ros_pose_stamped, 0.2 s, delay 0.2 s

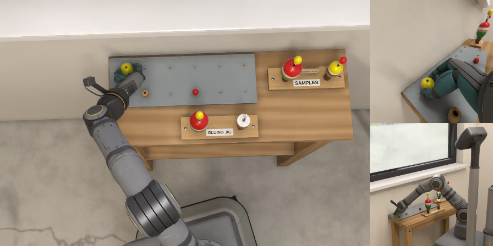R 613 51 20, 69 7 -72, 9 -100 -1, 18, tips 13 16 104, 13 56 105, 6 37 56. Camera 187 6 1318, 18 -5 -98, -27 -96 -1
pose: {position: {x: 0.6129, y: 0.0512, z: 0.0200}, orientation: {x: -0.926, y: -0.040, z: -0.376, w: 0.019}}
gripper: {position: 0.0182}
thumb: {thumb_x: 0.0128, thumb_y: 0.0161, thumb_z: 0.1042}
index: {index_x: 0.0129, index_y: 0.0564, index_z: 0.1053}
middle: {middle_x: 0.0057, middle_y: 0.0373, middle_z: 0.0559}

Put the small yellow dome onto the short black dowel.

pose: {position: {x: 0.5994, y: 0.0324, z: 0.0738}, orientation: {x: -0.926, y: 0.018, z: -0.377, w: -0.005}}
gripper: {position: 0.0027}
thumb: {thumb_x: 0.0136, thumb_y: 0.0199, thumb_z: 0.1042}
index: {index_x: 0.0135, index_y: 0.0506, index_z: 0.1041}
middle: {middle_x: 0.0057, middle_y: 0.0375, middle_z: 0.0560}
